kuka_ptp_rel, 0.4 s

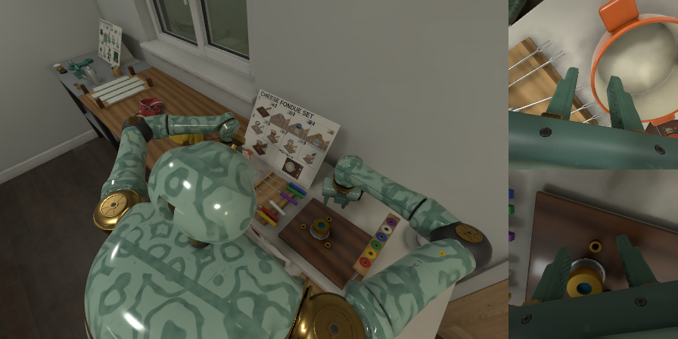R joints 105 41 -103 103 113 -90 76, 520 -188 109, 11 2 -99, 22 -97 0, 52. L joints 104 46 -101 100 -118 98 -37, 512 236 114, -1 0 -100, 87 50 -1, 34. Torso joints 275. Base. Camera -14 -175 824, 57 34 -75, 47 -88 -4

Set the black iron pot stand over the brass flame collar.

R: PTP_REL {A1 -1.14, A2 -5.61, A3 2.97, A4 -18.11, A5 -2.05, A6 2.03, A7 -4.68}
